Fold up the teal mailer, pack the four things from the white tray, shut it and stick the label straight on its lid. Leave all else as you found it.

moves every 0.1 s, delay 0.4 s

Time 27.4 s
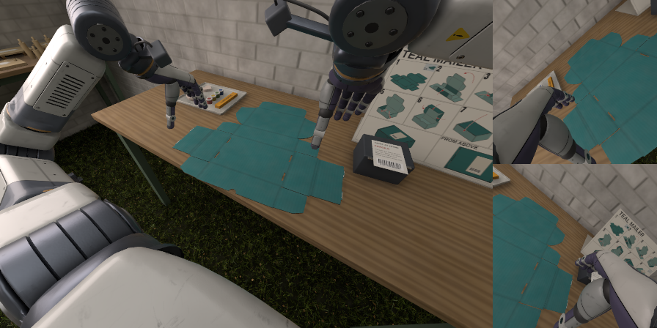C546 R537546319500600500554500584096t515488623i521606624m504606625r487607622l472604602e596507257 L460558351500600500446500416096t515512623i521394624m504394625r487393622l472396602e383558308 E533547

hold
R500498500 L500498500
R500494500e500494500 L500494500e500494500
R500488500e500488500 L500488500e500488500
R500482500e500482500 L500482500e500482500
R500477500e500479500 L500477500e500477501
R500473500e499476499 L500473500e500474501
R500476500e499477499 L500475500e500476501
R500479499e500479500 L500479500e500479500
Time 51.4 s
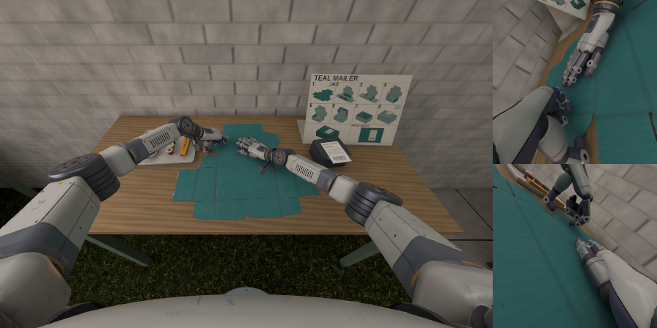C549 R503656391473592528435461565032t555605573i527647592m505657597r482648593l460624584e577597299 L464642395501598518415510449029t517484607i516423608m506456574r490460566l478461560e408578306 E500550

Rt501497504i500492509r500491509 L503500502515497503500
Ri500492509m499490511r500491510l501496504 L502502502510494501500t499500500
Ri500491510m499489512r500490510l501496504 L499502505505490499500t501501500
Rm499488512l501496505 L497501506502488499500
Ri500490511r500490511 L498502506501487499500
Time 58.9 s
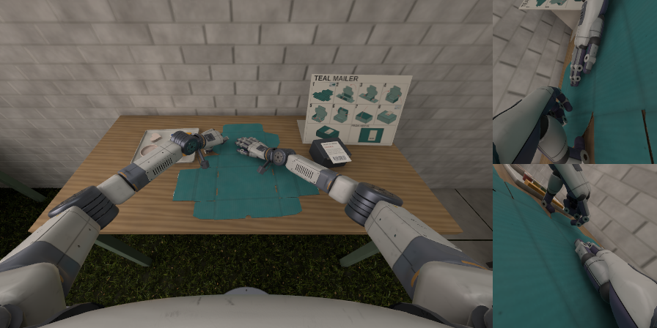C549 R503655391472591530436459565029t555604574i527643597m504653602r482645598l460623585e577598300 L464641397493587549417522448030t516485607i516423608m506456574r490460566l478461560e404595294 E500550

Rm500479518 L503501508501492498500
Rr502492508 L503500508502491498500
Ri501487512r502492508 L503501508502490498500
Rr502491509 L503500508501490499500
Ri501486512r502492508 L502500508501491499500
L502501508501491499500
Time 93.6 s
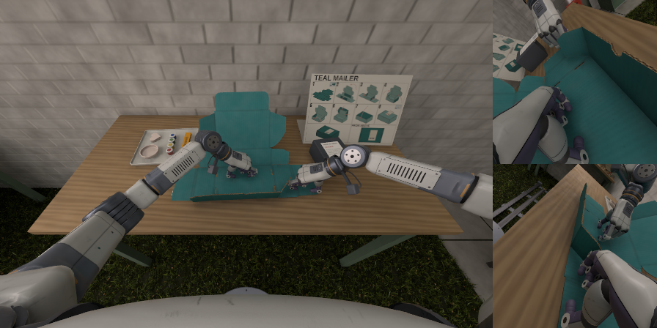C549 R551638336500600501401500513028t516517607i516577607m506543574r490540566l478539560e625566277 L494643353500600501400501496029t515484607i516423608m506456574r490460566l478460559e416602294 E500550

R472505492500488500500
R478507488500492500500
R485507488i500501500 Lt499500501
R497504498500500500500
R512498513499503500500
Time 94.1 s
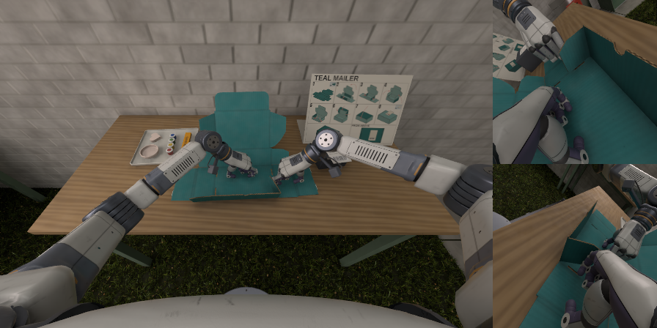C549 R536637340500600500401500485028t516517607i516577608m506543574r490540566l478539560e614570291 L494643353501600501400501496029t515484607i516423608m506456574r490460566l478460559e417602294 E500550

R527496519499508500500
R538498515500516500500
R545504512500519500500
R547508519500518500500e518495481
R542508526500518500500 Lt498501501i499498502
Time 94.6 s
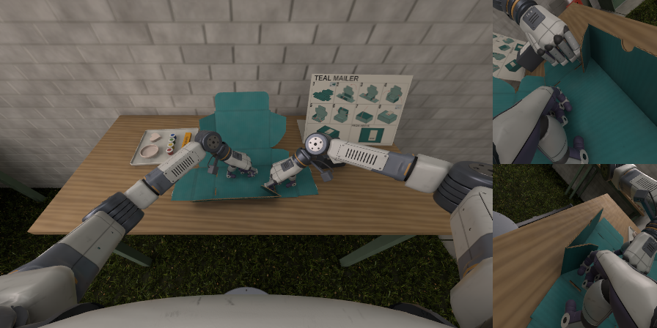C549 R531638338500600500402500479029t516517607i516578608m506543574r490540566l478539560e612570293 L494643353501600501400501495029t515483607i516422608m506456574r490460566l478460559e417602294 E500550

R533502529500522500500
R523499522500520500500
R511500512500511500500
R503502505
hold
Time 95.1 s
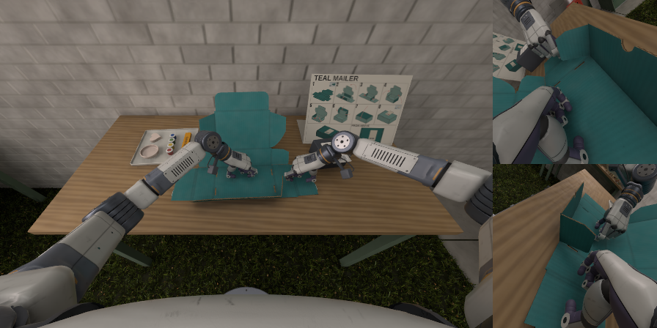C549 R552639346500600501400500508029t516517607i516578608m506543574r490540566l478539560e620568284 L494643353501600501400501495029t515483607i516422608m506456574r490460566l478460559e416602294 E500550

Li500498502
hold
hold
R500503503
R500504504
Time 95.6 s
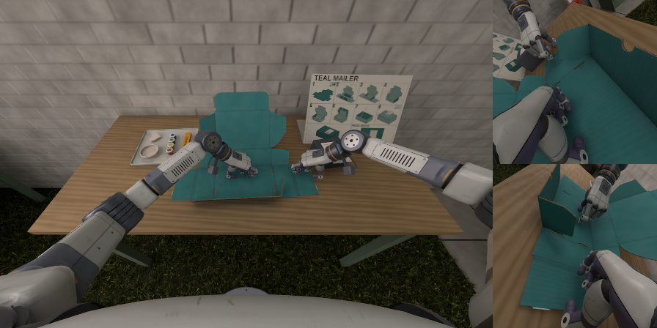C549 R558638351500600501404500526029t516517607i516578608m506543574r490540566l478539560e622567282 L494643353501600501400501495029t515483607i516422608m506456574r490460566l478460559e417602294 E500550

Li500499502
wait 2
R506499512499511500500
R510497522499522500500
R507495530500528500500e500492503
R499496532500528501500e495491510
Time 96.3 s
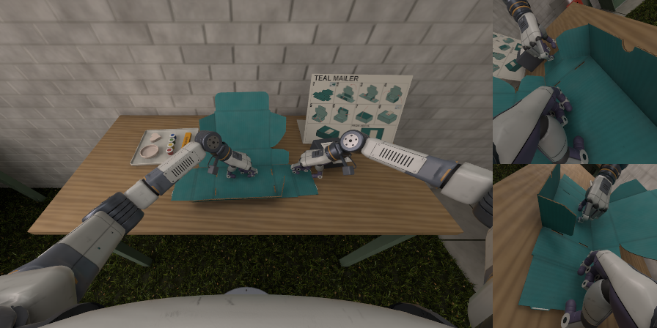C549 R558638352500600501403500526029t516517607i516578608m506543574r490540566l478539560e622568282 L494643353501600501400501495029t515484607i516422608m506456574r490460566l478460559e417602294 E500550

R493495534500528501500
R490496535500527500500
R489499532500520500500
R489503526500512500500
R483511515
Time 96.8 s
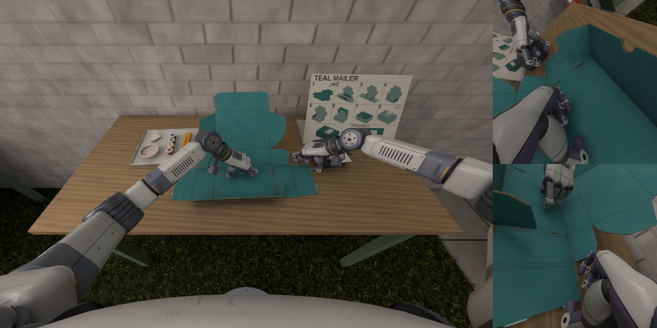C549 R559636363500600500421500561029t516517607i516578608m506543574r490540566l478539560e621565284 L494643353500600501400501495029t515484607i516423608m506456574r490460566l478460559e416602294 E500550

R479516504500500500500
R489518490500491500500
R504515481500482500500
R511509478500479500500e512502487
R506505479499480500500i500499500
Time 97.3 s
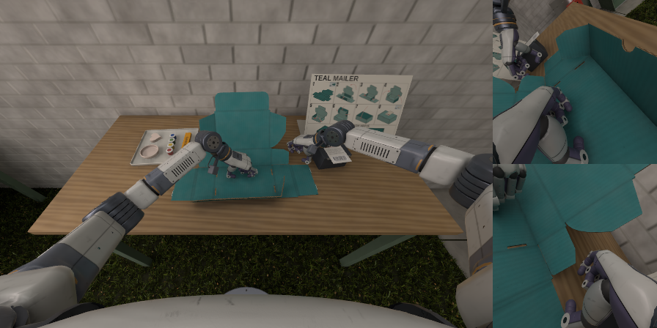C549 R552637374500600500438500579029t516517607i516578608m506543574r490540566l478539560e614564292 L494643353500600501400500495029t515484607i516423608m506456574r490460566l478460559e417602294 E500550

R498500482499481500500 Li499499501
R492496487499482500500
R488493491500484499500i500499500
R485492492500488499500
R480493491500495500500
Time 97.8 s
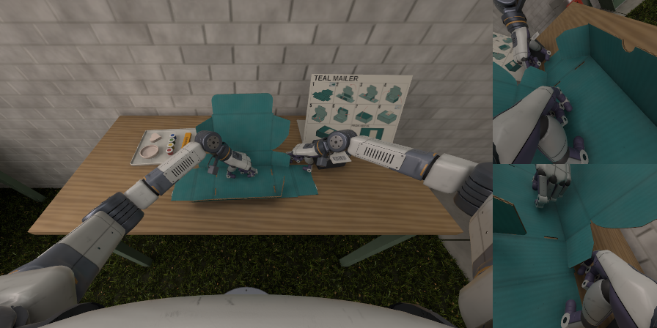C549 R553641365500600500418500558029t516517607i516578608m506543574r490540566l478539560e616567289 L494643353500600501400500495029t515484607i516423608m506456574r490460566l478460559e416602294 E500550

R476494491499502501500
R474497494499506500500e496493507
R473499499500507500500i500501500e493492510
R472502503500507500500
R473505507500507500500
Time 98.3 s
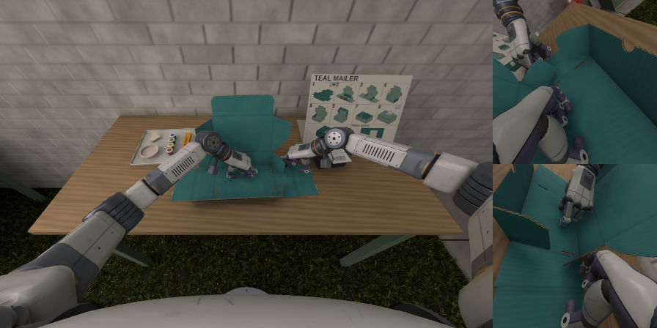C549 R545637358500600501409500541028t516517607i516576608m506543574r490540566l478539560e616567289 L494643353500600501400500495029t515484607i516422607m506456574r490460566l478460559e416602294 E500550

R478507509499505500500i500501500 Li499499502
R487506509i500501500
R506501502500498500500i500501500
R525497495500495500500
R540499497500491500500
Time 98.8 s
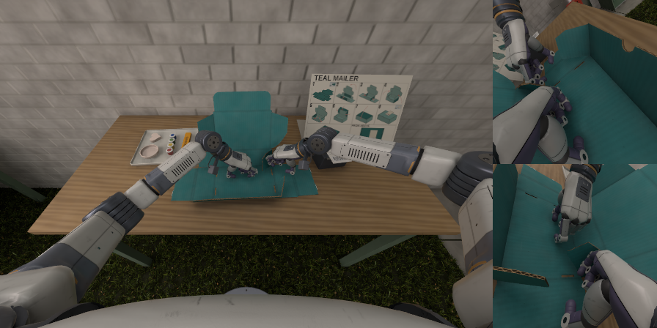C549 R531636358500600501415500552028t516517607i516577608m506543574r490540566l478539560e612565294 L494643353500600502400500495029t515484607i516422607m506456574r490460566l478460559e417602294 E500550

R544502502500489500500
R545500500500487501500
R543495493501484502500
R534494489503478502500e514499483
R524496488504473503500e507500491
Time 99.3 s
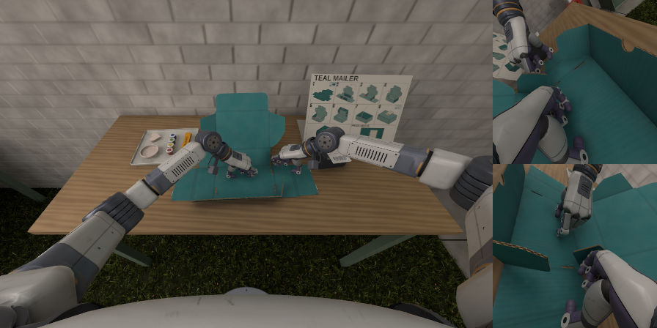C549 R538635357500600501412500547029t516517607i516578607m506543574r490540566l478539560e614565292 L494643353500600502400500495029t515484607i516422607m506456574r490460566l478460559e416602294 E500550

R517498489504470503500
R515502489503470503500
R513515492503474503500
R510528495502481502500
R505525498501489501500
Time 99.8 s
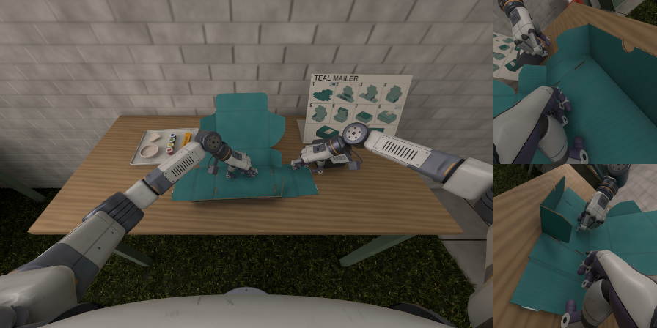C549 R557633352495600505401495510029t516517607i516578608m506543574r490540566l478539560e622566283 L494643353500600501400500495029t515484607i516423607m506456574r490460566l478460559e416602294 E500550

hold
hold
hold
hold
hold
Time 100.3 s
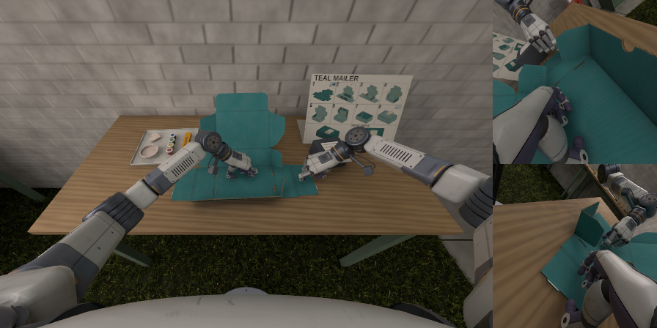C549 R562640348489599507403491477029t516517607i516578608m506543574r490540566l478539560e619571284 L494643353500600501400500495029t515484607i516422607m506456574r490460566l478460559e416602294 E500550

Re499506499
Re498513496
Re497518494 Lt498500502
Re496520494
Re495521494
Re494520494
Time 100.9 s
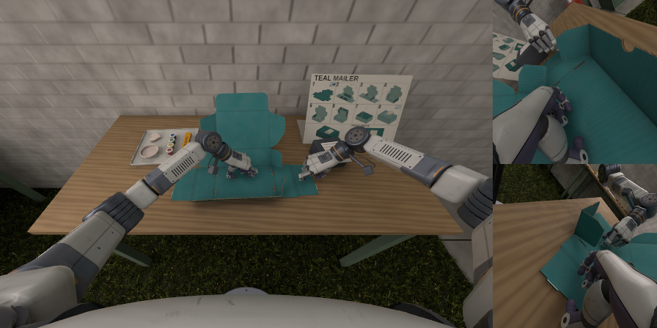C549 R562640348490599507403492476029t516517607i516578608m506543574r490540566l478539560e619572284 L494643353500600501400500495029t515484607i516422607m506456574r490460566l478460559e417602294 E500550

Re493520495
Re491521495 Li500499502
Re490522495
Re492516496
R501502502
